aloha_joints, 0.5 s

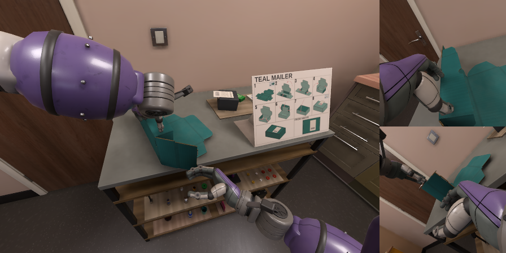R joints 2 43 -16 126 134 -8 -17, 374 -78 915, 18 98 -6, 98 -18 0, 47, tips 15 16 125, 21 77 126, 4 78 126, -13 78 122. L joints 140 13 -117 103 61 -80 128, 570 4 1012, 23 -7 -97, -85 -49 -17, 66, tips 14 -10 125, 21 -91 126, 4 -91 125, -12 -92 122. Torso joints 420. Base. Head -14 40. Camera 172 -21 1311, 74 -19 -64, -25 -97 0
[2.442, 0.227, -2.038, 1.794, 1.069, -1.400, 2.232, 0.69, 0.014, -0.010, 0.125, 0.021, -0.091, 0.126, 0.004, -0.091, 0.125, -0.012, -0.092, 0.122, 0.037, 0.758, -0.281, 2.196, 2.337, -0.147, -0.305, 0.49, 0.015, 0.016, 0.125, 0.021, 0.077, 0.126, 0.004, 0.078, 0.126, -0.013, 0.078, 0.122, 0.420, 0.000, 0.000, 0.000, -0.250, 0.698]

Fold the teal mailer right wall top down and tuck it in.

[2.423, 0.313, -2.032, 1.758, 1.104, -1.148, 1.940, 0.74, 0.016, -0.004, 0.125, 0.021, -0.090, 0.126, 0.004, -0.090, 0.125, -0.012, -0.092, 0.122, 0.037, 0.755, -0.281, 2.191, 2.337, -0.151, -0.307, 0.49, 0.015, 0.016, 0.125, 0.021, 0.078, 0.126, 0.004, 0.079, 0.126, -0.013, 0.078, 0.122, 0.421, 0.000, 0.000, 0.000, -0.250, 0.698]
